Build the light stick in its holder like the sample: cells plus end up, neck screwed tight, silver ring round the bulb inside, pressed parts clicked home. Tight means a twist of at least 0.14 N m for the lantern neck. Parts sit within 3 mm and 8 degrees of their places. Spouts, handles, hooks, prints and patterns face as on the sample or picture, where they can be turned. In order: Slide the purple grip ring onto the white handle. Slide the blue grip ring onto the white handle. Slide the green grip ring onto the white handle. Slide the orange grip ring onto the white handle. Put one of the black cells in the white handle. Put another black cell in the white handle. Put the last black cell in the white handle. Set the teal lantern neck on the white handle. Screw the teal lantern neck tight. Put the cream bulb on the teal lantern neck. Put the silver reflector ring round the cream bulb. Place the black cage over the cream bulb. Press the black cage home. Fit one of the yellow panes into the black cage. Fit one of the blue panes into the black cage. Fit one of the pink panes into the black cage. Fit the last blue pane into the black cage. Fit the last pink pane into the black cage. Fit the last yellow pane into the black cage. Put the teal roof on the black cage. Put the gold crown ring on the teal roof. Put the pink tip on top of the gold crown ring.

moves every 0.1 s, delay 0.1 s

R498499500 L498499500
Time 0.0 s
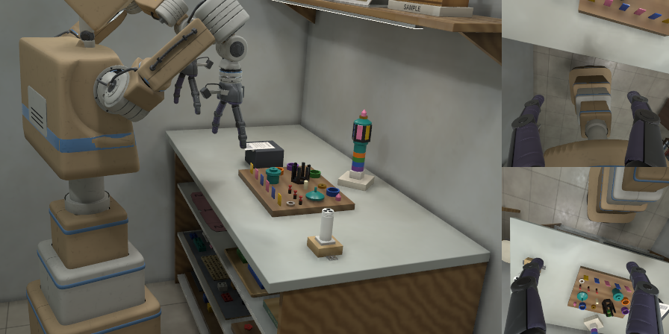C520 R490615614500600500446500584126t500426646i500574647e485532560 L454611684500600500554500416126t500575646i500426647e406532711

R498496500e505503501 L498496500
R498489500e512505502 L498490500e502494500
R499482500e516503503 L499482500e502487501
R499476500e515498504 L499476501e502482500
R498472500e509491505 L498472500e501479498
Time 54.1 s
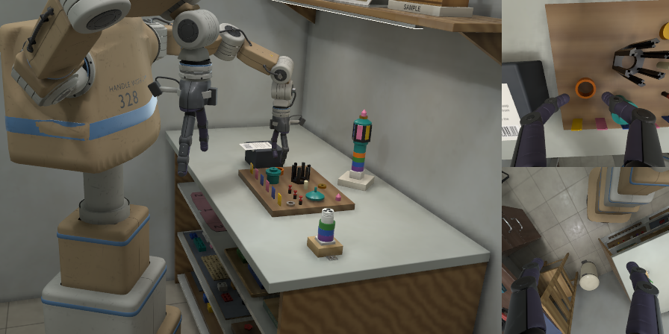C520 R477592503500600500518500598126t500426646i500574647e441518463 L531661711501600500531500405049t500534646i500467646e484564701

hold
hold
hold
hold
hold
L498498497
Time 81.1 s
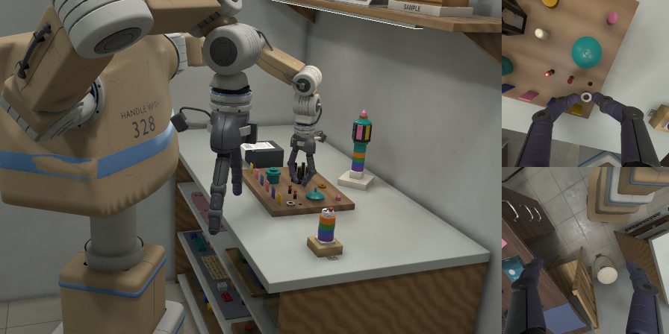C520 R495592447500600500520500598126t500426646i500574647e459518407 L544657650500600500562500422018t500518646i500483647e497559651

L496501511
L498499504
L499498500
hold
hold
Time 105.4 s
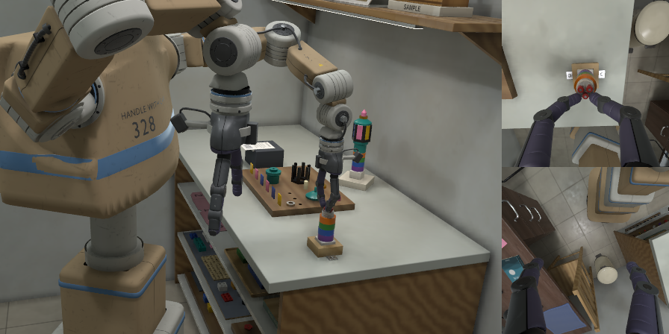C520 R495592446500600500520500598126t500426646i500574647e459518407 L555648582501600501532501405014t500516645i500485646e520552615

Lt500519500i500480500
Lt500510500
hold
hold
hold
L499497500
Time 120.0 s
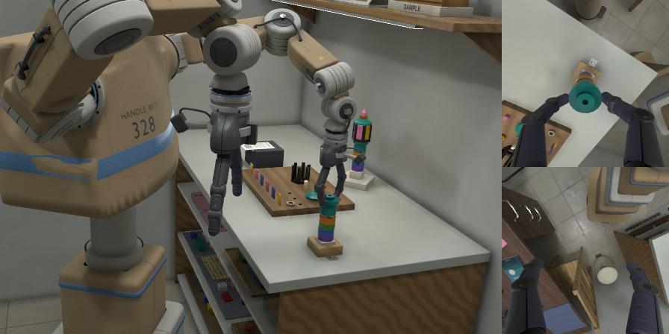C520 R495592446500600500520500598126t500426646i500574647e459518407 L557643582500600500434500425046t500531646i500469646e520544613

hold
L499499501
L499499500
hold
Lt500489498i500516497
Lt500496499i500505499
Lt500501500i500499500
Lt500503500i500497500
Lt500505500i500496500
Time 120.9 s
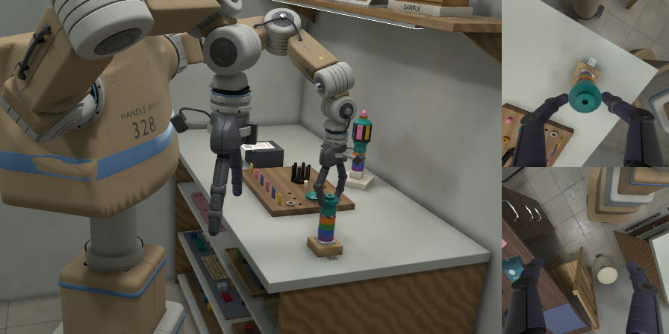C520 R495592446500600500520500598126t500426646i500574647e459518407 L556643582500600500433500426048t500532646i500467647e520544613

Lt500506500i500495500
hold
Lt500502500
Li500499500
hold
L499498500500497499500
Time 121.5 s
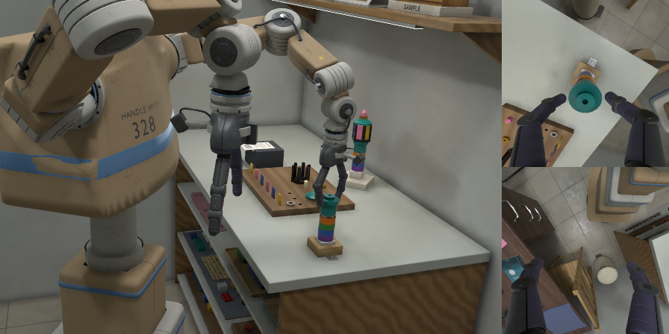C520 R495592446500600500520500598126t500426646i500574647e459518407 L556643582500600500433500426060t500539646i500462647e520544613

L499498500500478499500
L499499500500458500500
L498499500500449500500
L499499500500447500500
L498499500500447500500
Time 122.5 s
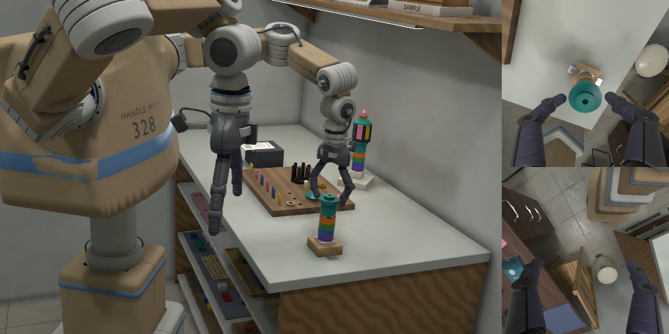C520 R495592446500600500520500598126t500426646i500574647e459518407 L556643582500600500579500438060t500539646i500462647e520552616

L499498500500447499500e501498498
L498499500500446500500
L499498500499446500500e501498498
L499499500500446500500
L499498500500446500500e501499496
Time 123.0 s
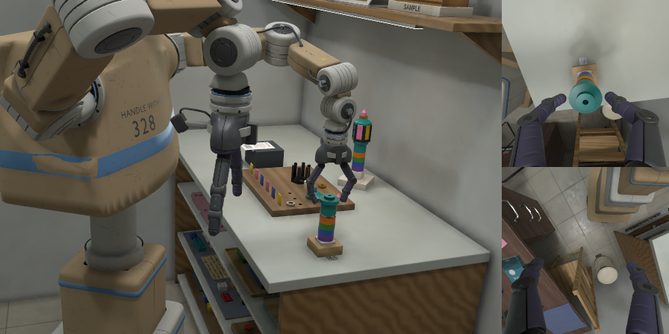C520 R495592446500600500520500598126t500426646i500574647e459517407 L557643583500600500594500534060t500539646i500462647e520552616

L498499500500447499500
L498498500500447499500e500501498
L499499500499446500500e501499498
L499498500499446500500e501498498
L499498501500446500500
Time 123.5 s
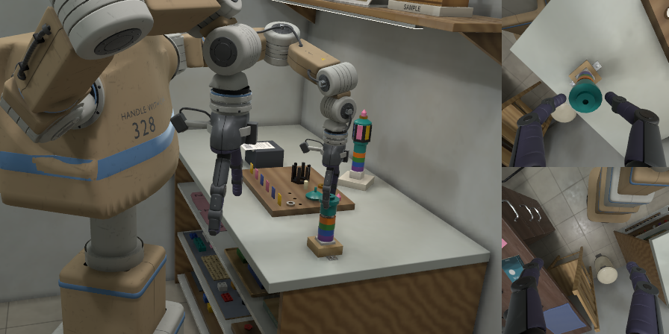C520 R495592447500600500520500598126t500426646i500574647e458518407 L557643582500600500522500598060t500539646i500462647e520552616

L498499501500447500500e501501498
L498499500500446500500
L499499500500447500500e501499495
L499499500500446500500
L499498500500447499500e501500499
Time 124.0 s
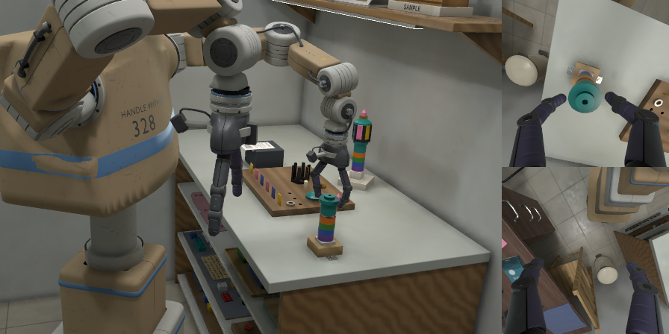C520 R495592446500600500520500598126t500426646i500574647e459517407 L557643583500600501429499570060t500539646i500462647e520552616

L499498500500449499500
L498499500500458500500
L498500501500470500500
L499498500499484499500
hold
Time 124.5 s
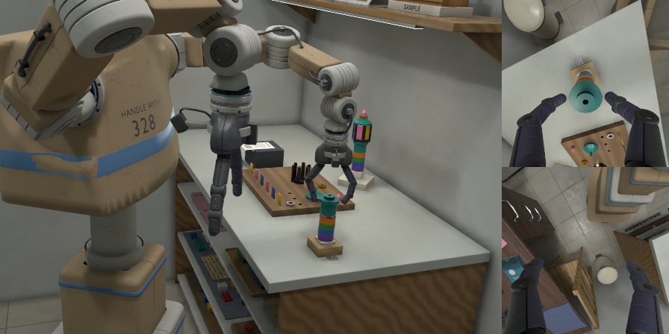C520 R495592446500600500520500598126t500426646i500574647e459517407 L557643583500600501400500502060t500539646i500462647e520554616

L498499500500500500500
hold
Lt500495500i500505500
hold
Lt500495500i500505500
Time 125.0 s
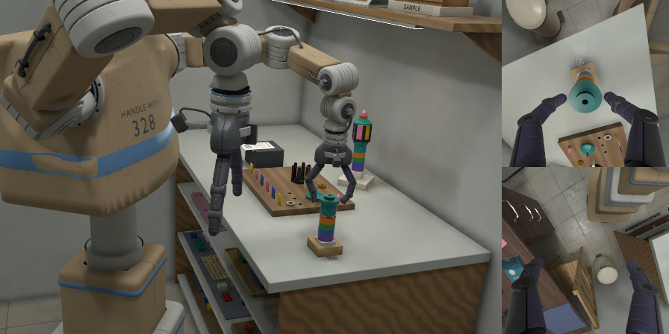C520 R495592446500600500520500598126t500426646i500574647e459517407 L556643583500600500400500500056t500536646i500464647e520554617

Lt500495500i500505500
Lt500495500i500505500
Lt500499500i500501500
Lt500495499i500509498
Lt500490498i500516496
L499498500500503500500t500486496i500521494
L499498500500522500500e501493495
L499498500500542500500t500486497i500521495
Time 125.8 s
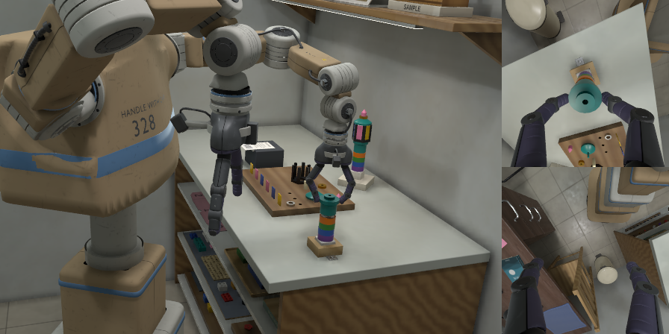C520 R495592447500600500520500598126t500426646i500574647e459517407 L557643583500600500400500502046t500532646i500469646e520554616

L499498500500552500500t500486497
L499498500500552500500
L499499500500554500500
L498499500500554500500e501492493
L498498500500554500500
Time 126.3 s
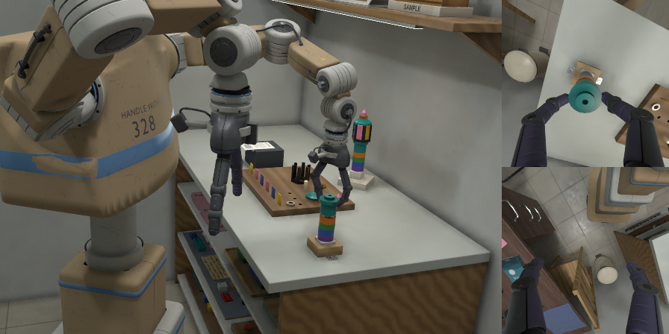C520 R495592447500600500520500598126t500426646i500574647e459518407 L557643582500600500440500580045t500531646i500469646e520550615

L498498500500552500500
L499499500500553500500e501498496
L499499500500552500500e501502498
L499499500501553500500
L499498501501553500500e501502498
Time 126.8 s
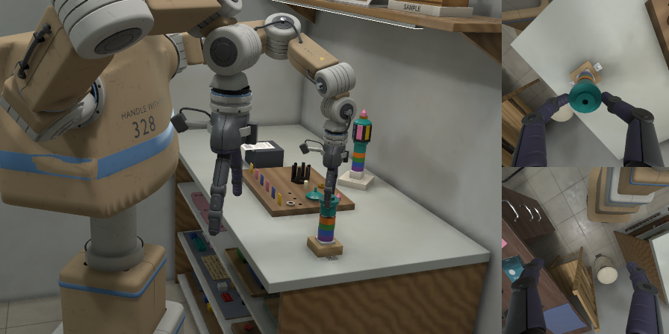C520 R495592446500600500520500598126t500426646i500574647e459518407 L557644582500600500536500593045t500531646i500469647e520547614

L498498500500553500500
L498499500500553500500e501503498
L499499500500553500500
L499499501500553500500e501501497
L499499500500553500500e501502498
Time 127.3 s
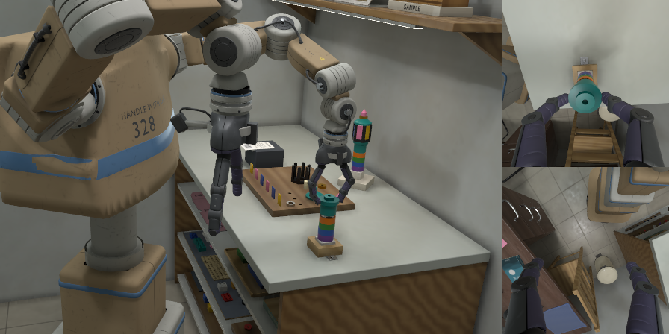C520 R495592447500600500520500598126t500426646i500574647e459518407 L556644582500600500595500530045t500531646i500469647e520547614

L499499500500552500500
L498499500500554500500e501502498
L498499501500553499500
L499499501500554500500e501502498
L499499500500553500500
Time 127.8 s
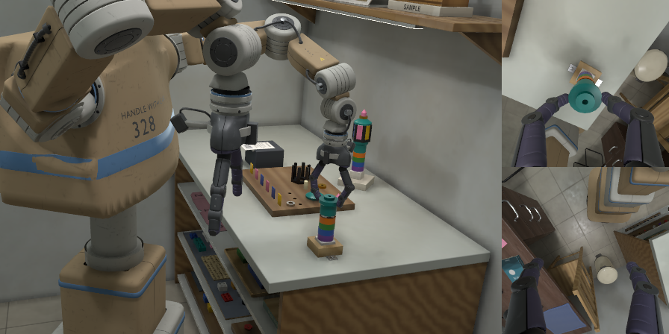C520 R495592446500600500520500598126t500426646i500574647e459518407 L557644582500600500570500429045t500531646i500469647e520547614

L499499500500552500500e501502498
L499499500500553500500
L498499501500553500500e501502497
L499499501500551500500
L499499500500543500500
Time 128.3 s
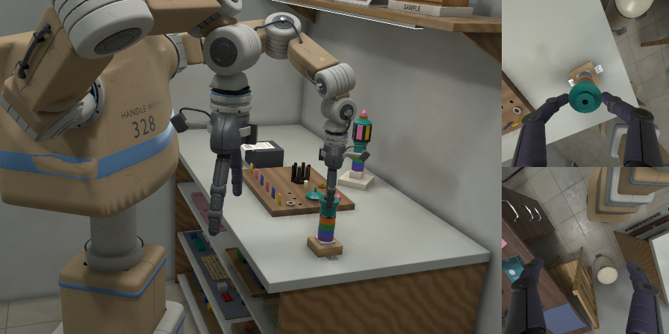C520 R495592446500600500520500598126t500426646i500574647e459518407 L557644582500600500479500402045t500531646i500469647e520547614

L499499500500530500500
L498499500500516500500
hold
L499498500500501500500
hold
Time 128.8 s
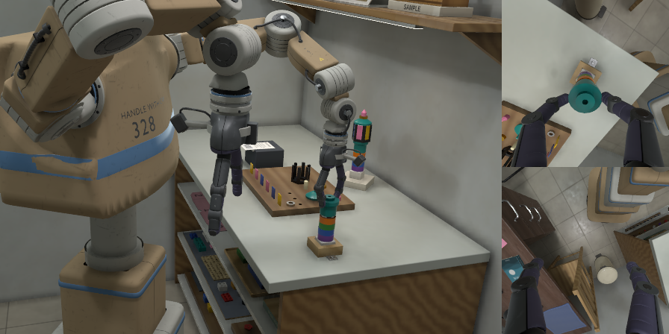C520 R495592446500600500520500598126t500426646i500574647e459518407 L556644582500600500436500423045t500531646i500469647e520545613

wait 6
Lt500493499i500511498
Lt500500499i500501500
Lt500502500i500498500
Lt500504500i500496500
Lt500506500i500494500
hold
Lt500503500
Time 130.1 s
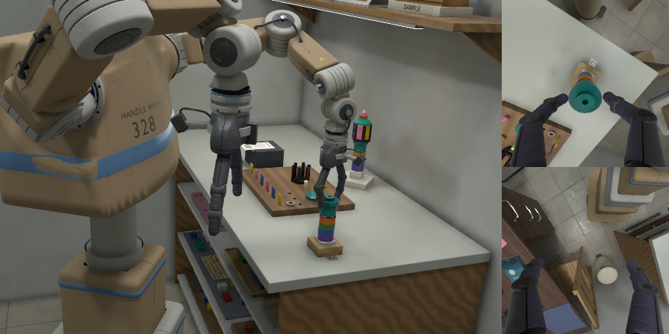C520 R495592446500600500520500598126t500426646i500574647e459518407 L557644582500600500436500423056t500537646i500464647e520545613

Li500499500
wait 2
L499498500500489499500
L499499500500468499500
L499499501500455500500
L499499501500451500500
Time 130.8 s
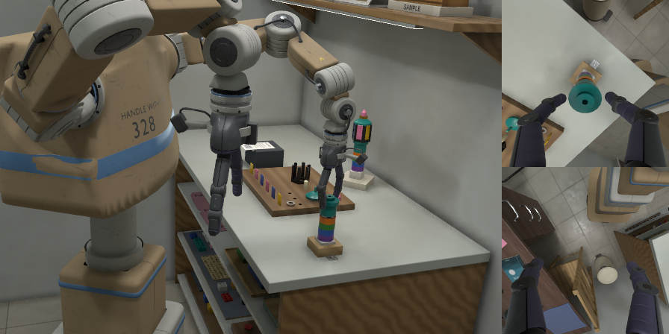C520 R495592446500600500520500598126t500426646i500574647e459518407 L557644582501600500454501411060t500539646i500462647e520546613

L499499500500450500500
L498499500500450500500
L498498500500450499500
L499499500500449499500
L499499500500449500500e502505499
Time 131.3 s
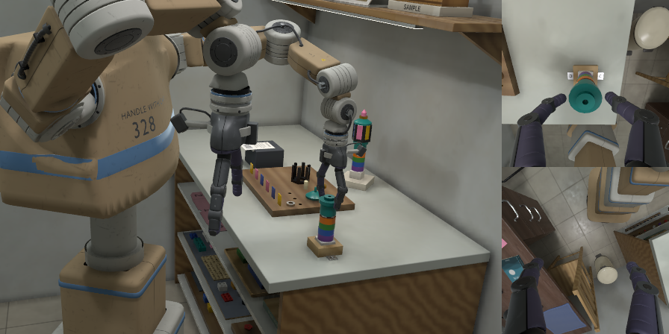C520 R495592446500600500520500598126t500426646i500574647e459518407 L557644582500600500545500411060t500539646i500462647e520551615

L499499500500450500500e502501498
L498498500500450500500e501499497
L498498500500450500500
L499498500500450500500e501504497
L499499500500449500500e502499498
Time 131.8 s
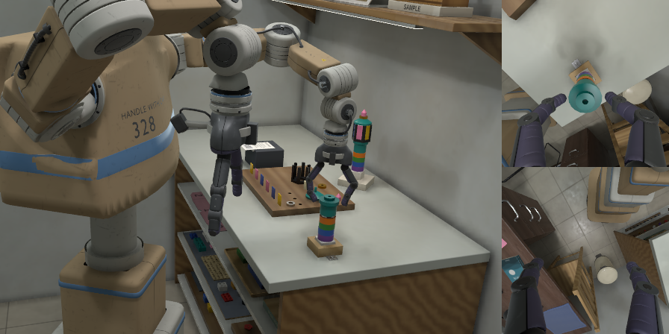C520 R495592446500600500520500598126t500426646i500574647e459518407 L557644582500600501599500485060t500539646i500462647e520553616

L498499500500449499500
L498499500500451499500e501498499
L499499500500451500500
L499498500500449500500e501499495
L498499500499454500500
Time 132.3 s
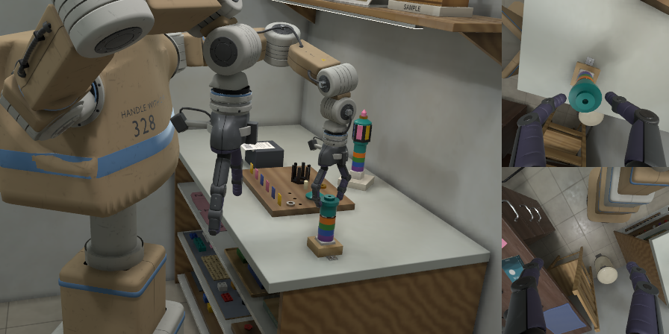C520 R495592447500600500520500598126t500426646i500574647e459517407 L557644582500600501570499571060t500539646i500462647e520553616

L499498500499465500500
L499498501500478500500
L498499501500491500500
L498499500
hold
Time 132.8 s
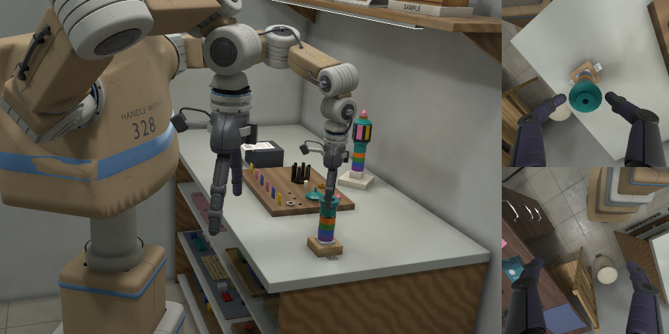C520 R495592447500600500520500598126t500426646i500574647e458518407 L557644582500600500522500598060t500539646i500462647e520554616

hold
Lt500495500i500505500
hold
Lt500495500i500505500
Lt500495500i500505500
Lt500495500i500505500
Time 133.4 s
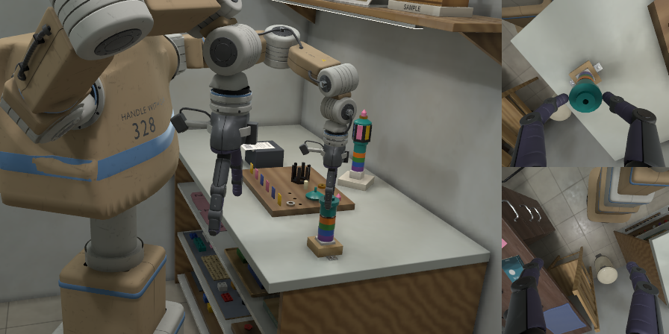C520 R495592446500600500520500598126t500426646i500574647e458518407 L557644582500600500522500598051t500534646i500467647e520554616

Lt500499500i500502500
Lt500495499i500509498
Lt500489497i500517495
Lt500486496i500521494
hold
L499498500500511500500t500486497i500521495
L499498500500531500500
L499499500500545500500e501490495
L499499500500550500500
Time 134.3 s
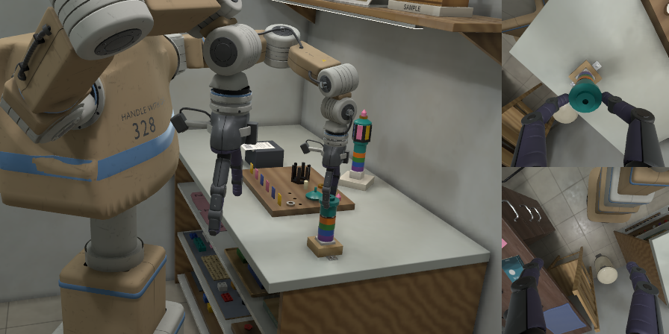C520 R495592447500600500520500598126t500426646i500574647e458518407 L557644582500600500535500594046t500532646i500469646e520553616

L499498500500551500500
L498499500500551500500
L499499500500550499500
L499499501500552499500
L499499501500550500500e501497497
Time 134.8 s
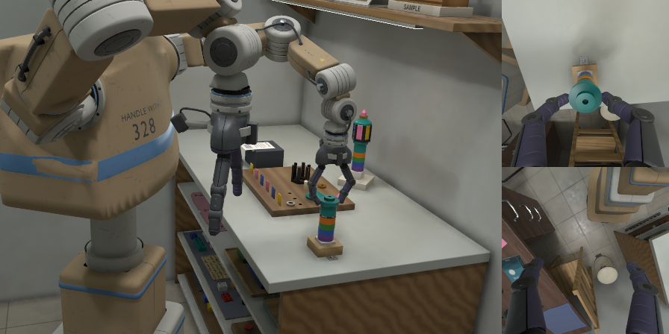C520 R495592446500600500520500598126t500426646i500574647e458518407 L557644582500600500596500527046t500532646i500469647e520548614

L499499500501551500500e502502496
L499499500501551500500
L499499500500552500500e501502498
L499499500500551500500
L499499501500551500500e501504499
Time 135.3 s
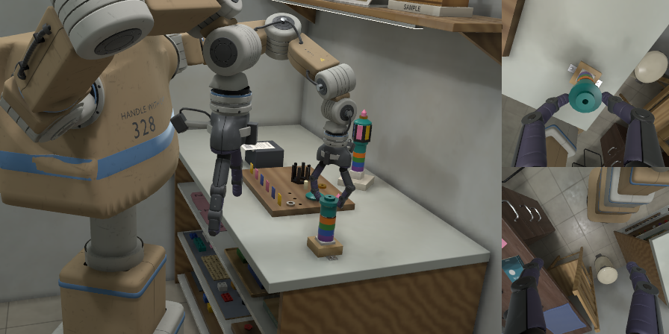C520 R495592446500600500520500598126t500426646i500574647e459518407 L557644582500600501572501430046t500532646i500469647e520547613

L499499500500550500500
L498499500500550500500e500501500
L498499500500550500500
L499499500500552500500
L499499500500546500500
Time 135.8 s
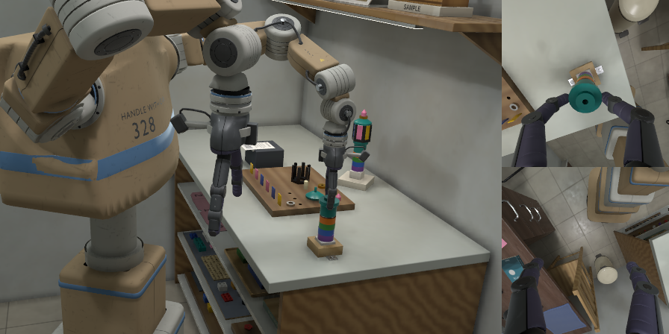C520 R495592446500600500520500598126t500426646i500574647e458518407 L557644582500600501485501401046t500532646i500469647e520547613

L499499500500534500500
L499499500500522500500
L499499501500510500500
hold
hold
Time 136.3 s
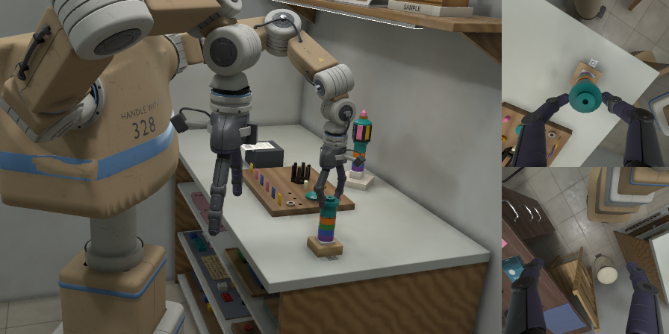C520 R495592446500600500520500598126t500426646i500574647e459518407 L557644582500600501435501424046t500532646i500469647e520545612

hold
Lt500493499i500511498
Lt500501500i500501500
Lt500502500i500498500
Lt500504500i500496500
Lt500505500i500494500
Lt500505500
Lt500502500
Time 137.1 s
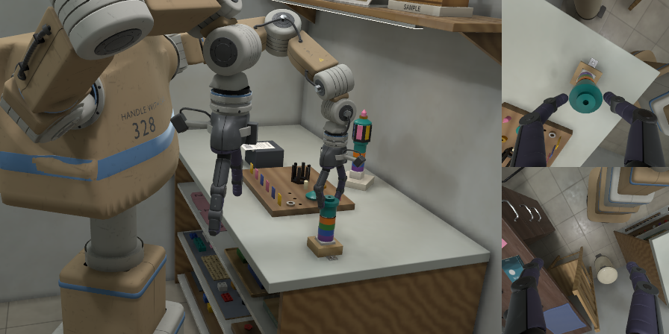C520 R495592446500600500520500598126t500426646i500574647e459518407 L557644582500600500435501424057t500537646i500464647e520545612

hold
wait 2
L499498500500488500500
L499498500500468500500
L498499500500454500500
L498499500500450500500
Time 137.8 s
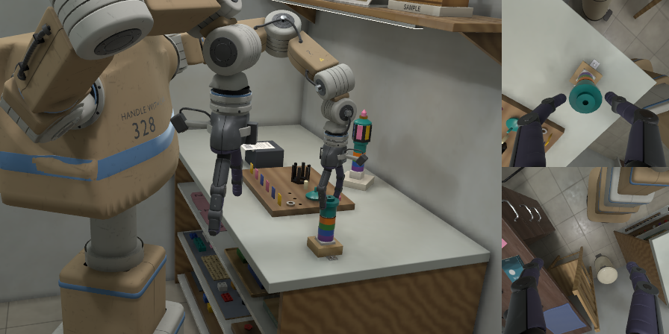C520 R495592446500600500520500598126t500426646i500574647e458518407 L557644582500600501453501412060t500539646i500462647e520546613

L499499501500448499500
L499499500500448499500
L498499500500448500500
L498498500500449500500
L499499500500448500500
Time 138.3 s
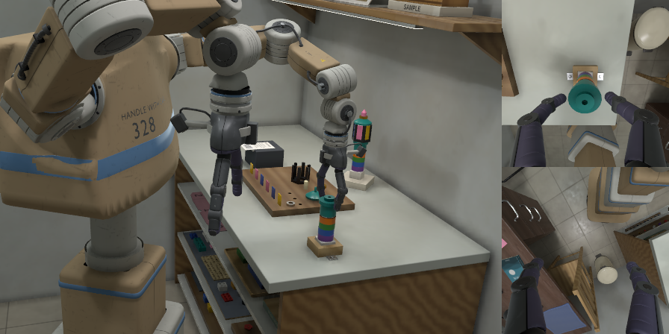C520 R495592446500600500520500598126t500426646i500574647e458518407 L557644582500600501545500411060t500539646i500462647e520551615

L499499500500448500500e502505499
L499499500500449499500e501500498
L498499500500449499500
L498498500500448500500e501501497
L499498501500449500500e501497495
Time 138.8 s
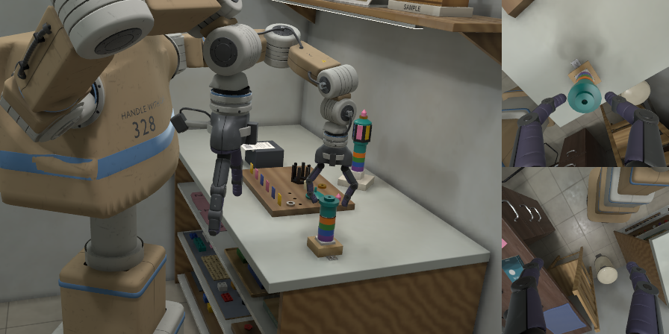C520 R495592446500600500520500598126t500426646i500574647e459518407 L557644582501600501599500488060t500539646i500462647e520553616

L499498500500448500500
L498499500499449500500e500502499
L498499500500449499500e501499499
L499498500500449499500
L499499500500455500500e501500495
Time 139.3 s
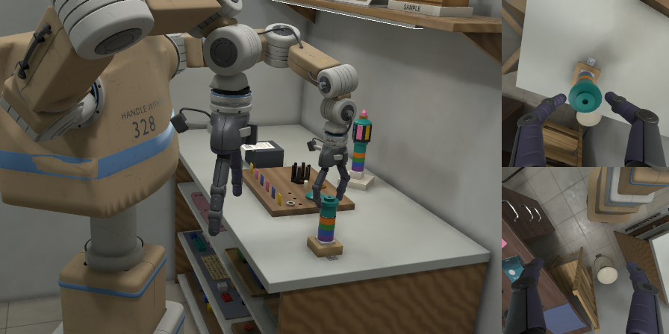C520 R495592446500600500520500598126t500426646i500574647e459518407 L557644582500600500573500568060t500539646i500462647e520553616

L499499501500464500500
L499498500500478500500
hold
hold
L498499500500500500500
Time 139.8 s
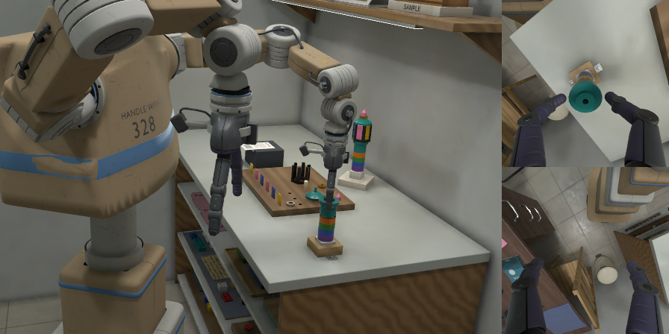C520 R495592446500600500520500598126t500426646i500574647e459518407 L557644582500600501517499598060t500539646i500462647e520553615

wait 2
Lt500495500i500505500
hold
Lt500495500i500505500
Lt500495500i500505500
Lt500495500i500505500
Lt500499500i500501500
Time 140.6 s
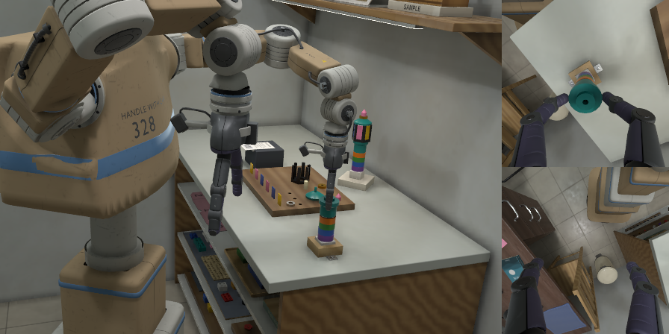C520 R495592447500600500520500598126t500426646i500574647e459518407 L557644582500600501517499598049t500533646i500467647e520553615

Lt500495499i500509498
Lt500490497i500516496
Lt500486496i500521494
L499498500
L499498500500511500500t500486497i500521495
L499498500500532500500
L499498500500547500500e501491496
L499498500500550500500
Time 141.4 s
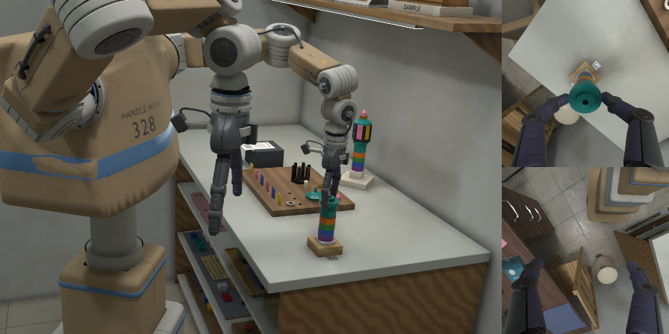C520 R495592447500600500520500598126t500426646i500574647e459518407 L557645582500600501547499588046t500531646i500469646e520553615

L499498500500552500500
L499499500500551500500
L498499500500551500500
L498498500500551500500
L499499501500552500500e501501497
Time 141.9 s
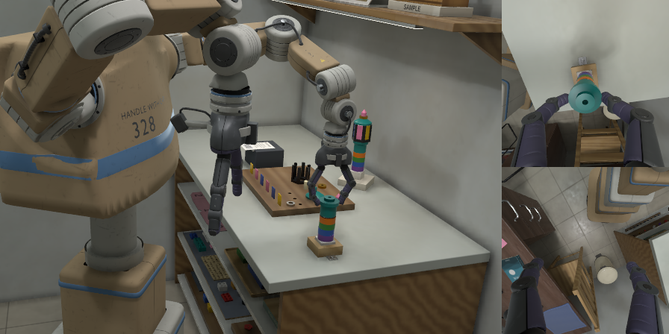C520 R495592446500600500520500598126t500426646i500574647e459518407 L557645582500600500599500512046t500531646i500469647e520548614

L499499500500552500500
L499499500500552500500e501502498
L498498500500552500500
L499499501500551500500e501504498
L499499500500551500500
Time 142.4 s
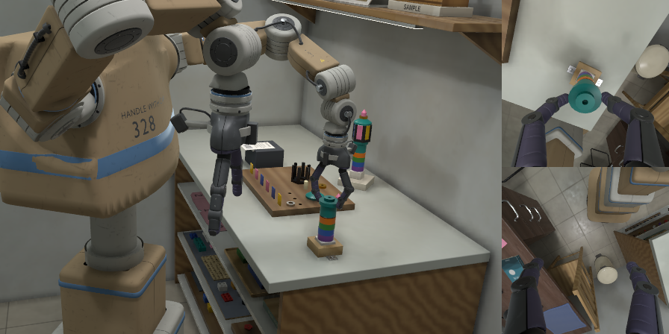C520 R495592446500600500520500598126t500426646i500574647e459518407 L557645582500600500573500431046t500531646i500469647e520547613

L499499500500551500500e501503498
L498499500500552500500
L498499500500551500500e501501497
L499499500500551500500
L499499501500546500500
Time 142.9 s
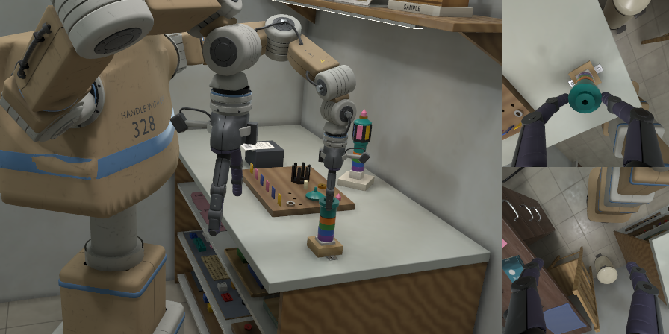C520 R495592446500600500520500598126t500426646i500574647e459518407 L557645582500600500485500401046t500531646i500469647e520548613

L499498500500535500500
L499498500500523500500
hold
L499499501500502500500
hold
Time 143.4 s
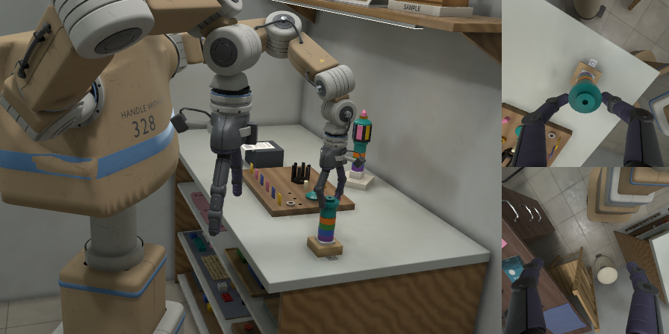C520 R495592446500600500520500598126t500426646i500574647e459517407 L557645582500600500435500424046t500531646i500469647e520546612

hold
Lt500493499i500511498
Lt500501500i500501500
Lt500502500i500498500
Lt500504500i500496500
Lt500505500i500494500
Lt500505500
Lt500503500
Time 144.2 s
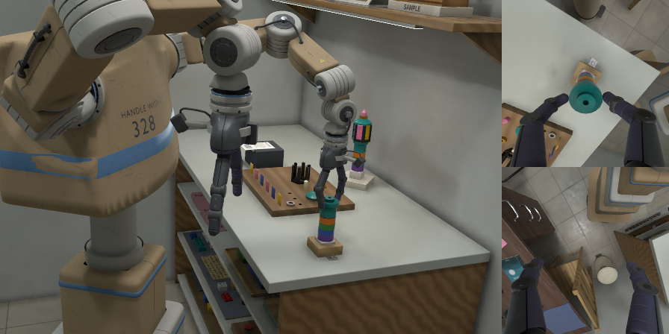C520 R495592446500600500520500598126t500426646i500574647e459517407 L557645582500600500434500424054t500536646i500465647e520546612

L498498500
hold
hold
L499499500500488499500
L499499500500467499500
L499499500500452500500
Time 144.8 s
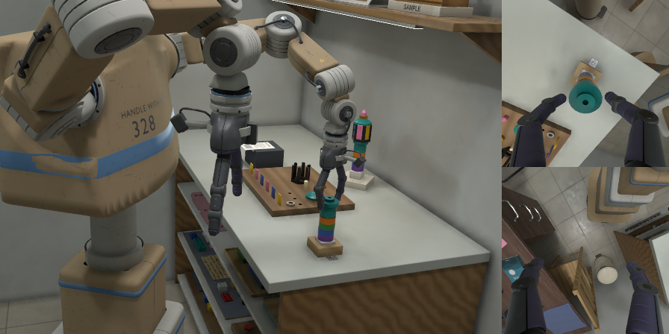C520 R495592446500600500520500598126t500426646i500574647e459517407 L557645582500600500440501420060t500539646i500462647e520546613

L499499500500447500500
L498499500500447500500
L498498500500446500500
L499498501500447499500
L499499500500446499500
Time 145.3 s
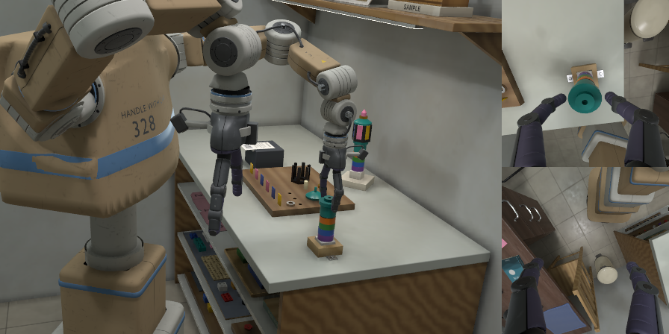C520 R495592446500600500520500598126t500426646i500574647e459517407 L557645582500600500531500405060t500539646i500462647e520551615

L499499500500447500500e501505497
L498499501500447500500e501502498
L499498500500447500500e502500498
L498498500500448500500e502500498
L499499500500446500500e502499497
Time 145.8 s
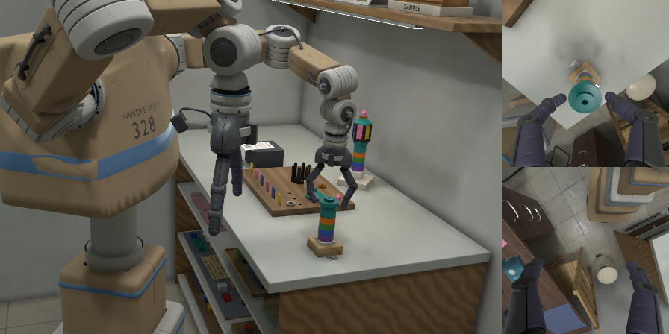C520 R495592446500600500520500598126t500426646i500574647e459518407 L557645582500600501594500466060t500539646i500462647e520554616

L499499500500447499500
L499498500500447499500e501501499
L498499500500446500500e501500496
L499499500499446500500e501501498
L498499500500447500500e502501498
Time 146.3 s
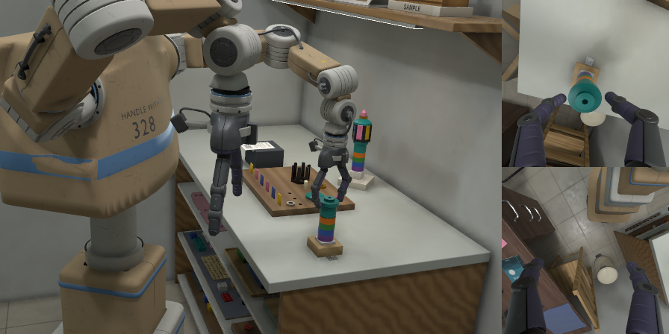C520 R495592447500600500520500598126t500426646i500574647e459518407 L557645582500600501572499569060t500539646i500462647e520553615

L498498500500453500500
L499498500500464500500e502500498
L499499501500477500500
L499499500500490500500
Le501499496
